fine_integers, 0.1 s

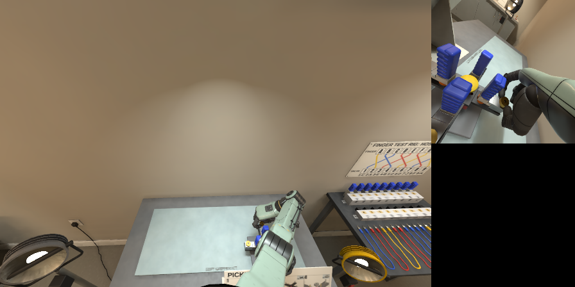R 570 -227 111, 0 1 -100, 3 100 1, 1, tips 9 42 128, 36 70 130, 8 54 90, -13 49 79. Base. Camera 117 6 1010, 80 5 -60, 7 -100 0
57003,-22651,11070,432,31389,89,65,939,4220,12810,3589,7033,12964,818,5358,8961,-1344,4919,7881,0,0,0

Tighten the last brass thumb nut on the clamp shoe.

57006,-22646,11080,433,31388,89,0,1380,4380,12725,3414,6796,12883,817,5360,8929,-1342,4921,7814,9,-2,2
